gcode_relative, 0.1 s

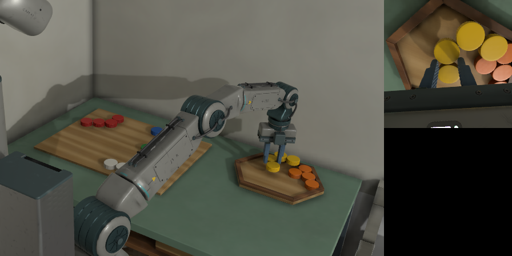R 729 -183 56, 0 0 -100, 52 -86 0, 33. Base. Camera -707 -567 901, 80 38 -46, 46 -88 8

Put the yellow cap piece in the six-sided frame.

G91 G1 X0.2 Y0.1 Z-2.1 A0.0 B0.0 C-0.2 S27.1
